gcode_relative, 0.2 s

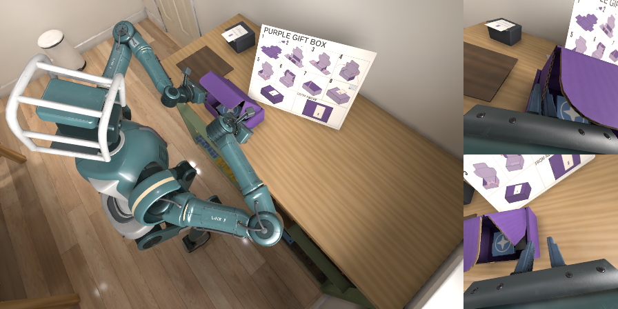R 430 -162 963, 61 17 -78, 8 -98 -15, 26. L 464 96 948, 88 4 -47, 6 -100 4, 2. Base. Camera 145 -550 1698, 21 41 -89, 77 -63 -11

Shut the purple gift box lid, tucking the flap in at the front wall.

T1 G91 G1 X9.3 Y-8.0 Z17.2 A2.4 B6.9 C3.1 S0.3
T2 G91 G1 X0.0 Y0.0 Z0.0 A0.0 B0.0 C0.0 S0.0
